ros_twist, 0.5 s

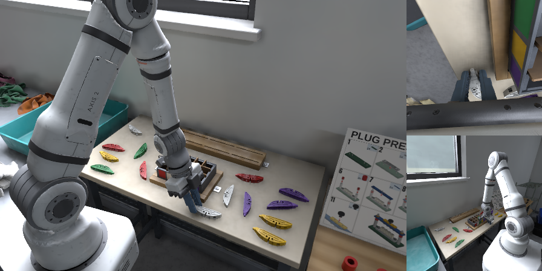R 324 -210 16, -10 -34 -93, 96 -29 1, 17. Base. Camera -243 -420 688, 78 25 -57, 31 -95 0

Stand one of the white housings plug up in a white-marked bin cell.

twist: {linear: {x: 0.018, y: 0.022, z: 0.107}, angular: {x: 0.12, y: 0.27, z: 0.27}}
gripper: {position: 0.011}
cmd_vel: {linear: {x: 0.000, y: 0.000}, angular: {z: 0.000}}
